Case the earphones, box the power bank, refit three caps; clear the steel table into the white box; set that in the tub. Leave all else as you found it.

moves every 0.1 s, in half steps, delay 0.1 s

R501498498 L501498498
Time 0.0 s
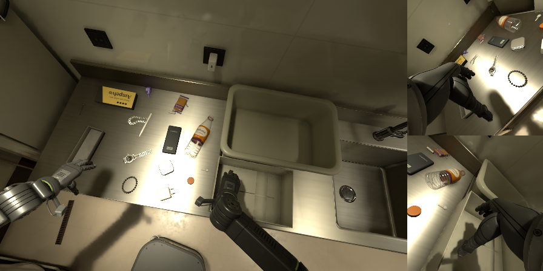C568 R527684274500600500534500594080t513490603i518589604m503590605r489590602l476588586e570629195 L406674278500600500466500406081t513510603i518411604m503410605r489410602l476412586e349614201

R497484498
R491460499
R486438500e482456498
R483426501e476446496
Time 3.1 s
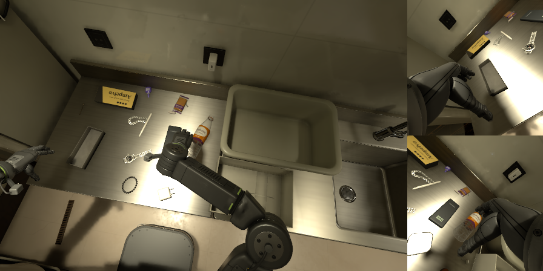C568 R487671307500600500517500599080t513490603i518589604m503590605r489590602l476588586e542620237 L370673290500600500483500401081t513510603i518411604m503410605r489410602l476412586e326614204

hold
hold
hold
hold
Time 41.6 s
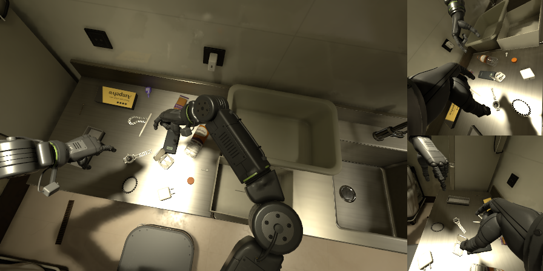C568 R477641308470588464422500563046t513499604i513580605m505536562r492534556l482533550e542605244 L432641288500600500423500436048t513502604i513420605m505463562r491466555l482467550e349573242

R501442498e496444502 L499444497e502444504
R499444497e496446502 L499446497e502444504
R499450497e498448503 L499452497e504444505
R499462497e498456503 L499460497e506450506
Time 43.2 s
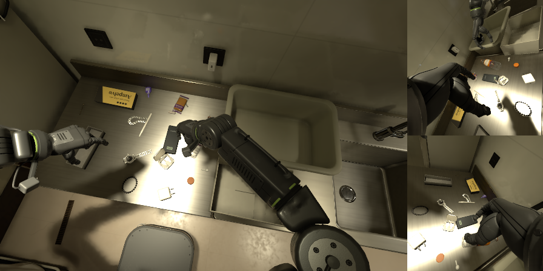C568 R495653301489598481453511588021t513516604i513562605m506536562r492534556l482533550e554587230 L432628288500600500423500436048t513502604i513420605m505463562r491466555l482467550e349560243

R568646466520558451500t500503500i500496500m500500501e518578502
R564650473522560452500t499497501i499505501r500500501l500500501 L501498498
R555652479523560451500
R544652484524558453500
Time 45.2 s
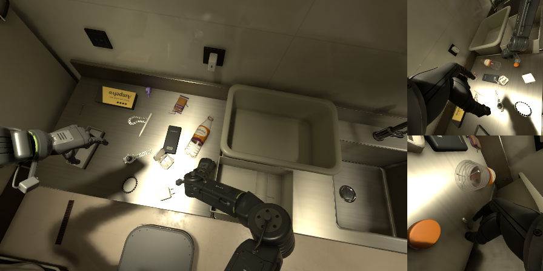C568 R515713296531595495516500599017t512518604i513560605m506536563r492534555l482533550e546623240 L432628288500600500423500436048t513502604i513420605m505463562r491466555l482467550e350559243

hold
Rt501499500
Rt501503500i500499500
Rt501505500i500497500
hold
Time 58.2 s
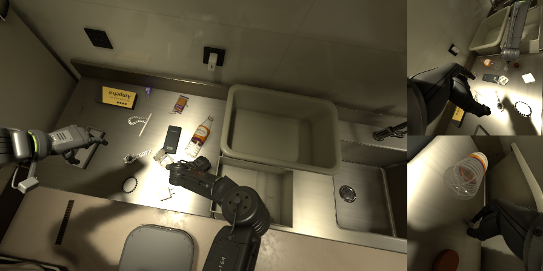C568 R510713296526595483557500582004t512528604i513552605m505537562r492534555l482533550e532622250 L432628288500600500423500436048t513502604i513420605m505463562r491466555l482467550e350559243

Rt501508498
Rm500500497r499500498l500500498
Rr499500498
Rm500500497r500500498l500500498
hold
Rm500500498r500500498l501501498
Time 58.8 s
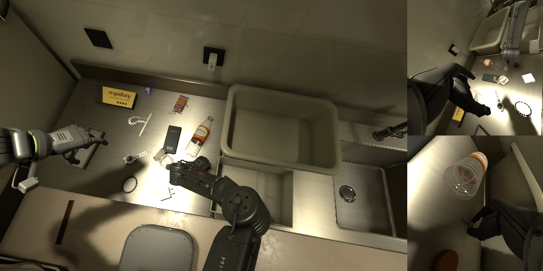C568 R510713296526595483557499582003t513528604i513552605m505537557r492534551l482533546e532622250 L432628288500600500423500436048t513502604i513420605m505463562r491466555l482467550e350559243

hold
R499498497m500500498r500500498l500501498
R499494497
R499484497
R499474497m500501498r500501499l500501499
R499462497500492500500
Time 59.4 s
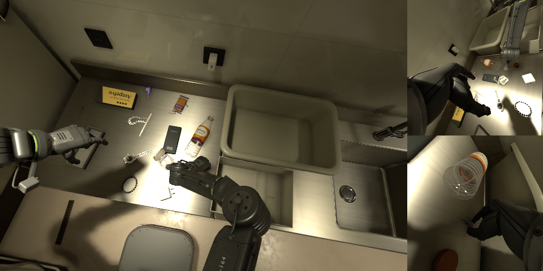C568 R510712296526595483557500582003t513528604i514551605m505537554r492534548l482534544e532621250 L432628289500600500423500436048t513502604i513420605m505463562r491466555l482467550e350559243

R498456496500480500500
R496452492500456500500e531450489
R492450490500434500500r499501499e545446479
R488452485499420502500e564462461
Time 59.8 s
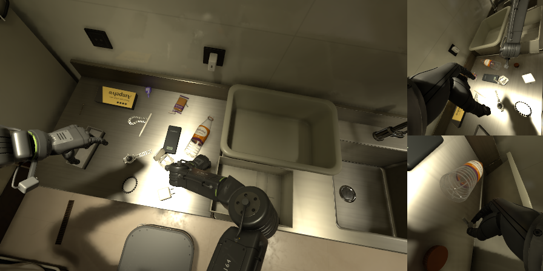C568 R509705296528595487544500590004t513528604i514551605m505538553r492535547l482535543e537614248 L432628289500600500423500436048t513502604i513420605m505463562r491466555l482467550e350559243

R484454480499414502500e578488444
R483454479499410502500e584502431
R481454478502410501500e579504428
R481454478502408501500e571494429
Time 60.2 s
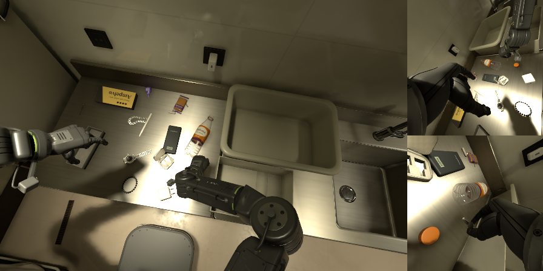C568 R507699294531595498505501600004t513528604i514551605m505538552r491536547l482535543e547612241 L432628288500600500423500436048t513502604i513420605m505463562r491466555l482467550e350559243

R479456477502410501500
R479456477502408501500e551476441
R478458476502408501500e541474448
R478458476502408501500e533472454 Le503500502
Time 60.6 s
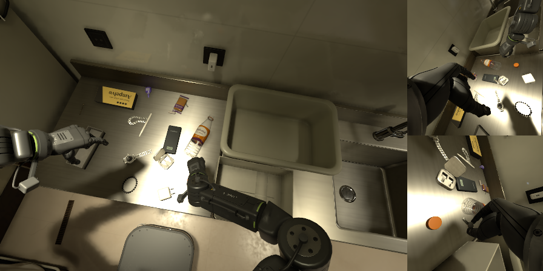C568 R504692291528595513456501590004t513528604i514551605m505538552r491536547l482535543e557609231 L432628288500600500423500436048t513502604i513420605m505463562r491466555l482467550e350559243

R478460476501410503500e520460470
R475460476501410503500e504438491
R474462478499412504500e468396527
R481466485501428503500e462400532
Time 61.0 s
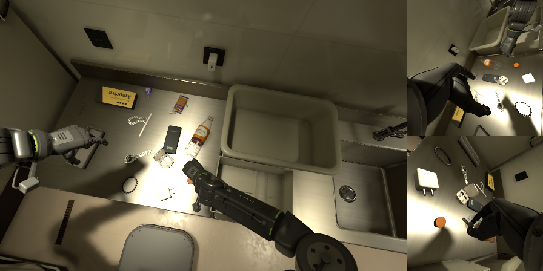C568 R499685287516595525414501551004t513528604i514551605m505538552r491536547l482535543e560600226 L432628288500600500423500436048t513502604i513420605m505463562r491466555l482467550e350559243

R489470495503448502500
R494474498504462501500
R490480493502464501500
R492482487502464501500
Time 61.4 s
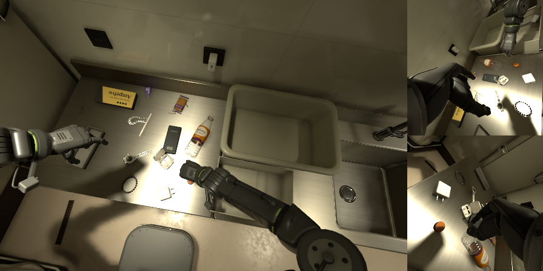C568 R497681286507595530402500522004t513528604i514551605m505538552r491536547l482535543e560596226 L431628289500600500423500436048t513502604i513420605m505463562r491466555l482467550e350559243

R488480485500452500500
R483472482502436501500
R477466480501420503500e497540508
R474462478501412503500
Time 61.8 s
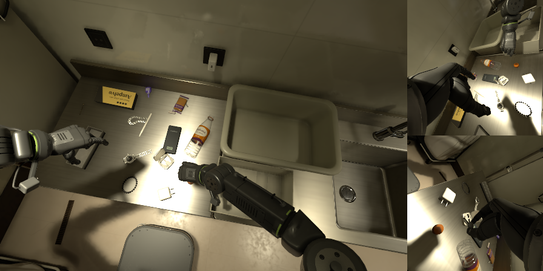C568 R495678283499595530400500494004t513528604i514551605m505538552r491536547l482535543e562604224 L432628288500600500423500436048t513502604i513420605m505463562r491466555l482467550e350559243

R472462477501408503500
R472462477501408503500
R476466479499414502500e462502549
R477468480500420500500
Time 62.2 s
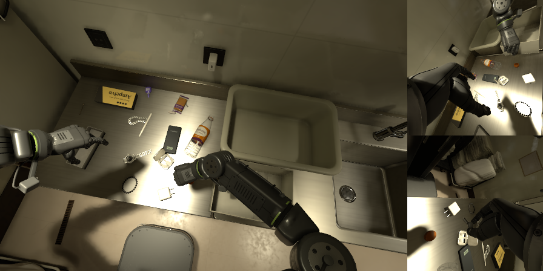C568 R491673280485595527412499452004t513528604i514551605m505538552r491536547l482535543e560606228 L432628289500600500423500436048t513502604i513420605m505463562r491466555l482467550e350559243

R481476485500442500500
R489486491500466500500
hold
hold
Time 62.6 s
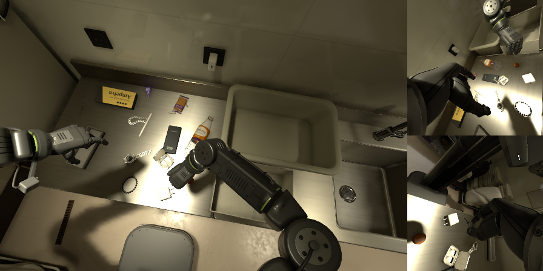C568 R487669278476595520435499424004t513528604i514551605m505538552r491536547l482535543e555605234 L432628289500600500423500436048t513502604i513420605m505463562r491466555l482467550e350559243

R499498497500498500500
hold
hold
R499500497 B500506500
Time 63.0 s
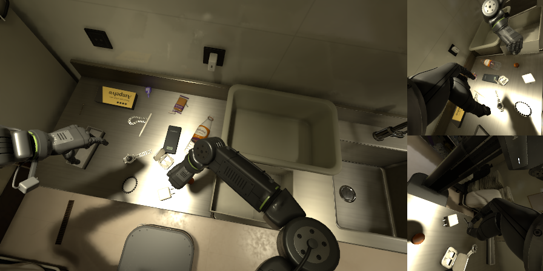C568 R487668278475595519437499423004t513528604i514551605m505538552r491536547l482535543e554605234 L432628288500600500423500436048t513502604i513420605m505463562r491466555l482467550e350559243

B500519500
B500533500
Rt502508497r500501500 B500543500
B500546501
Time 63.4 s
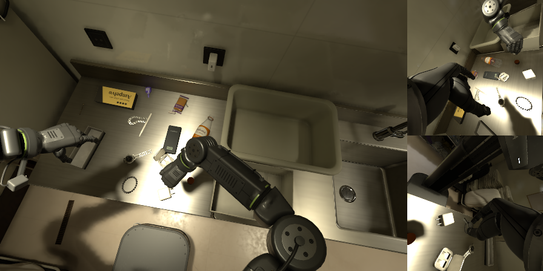C568 R479669279475595519436499423004t513528604i514551605m505538552r491536547l482535543e547605235 L423628290500600500423500436048t513502604i513420605m505463562r491466555l482467550e342559244

B500541501
B500528500
B501512500
B508501500
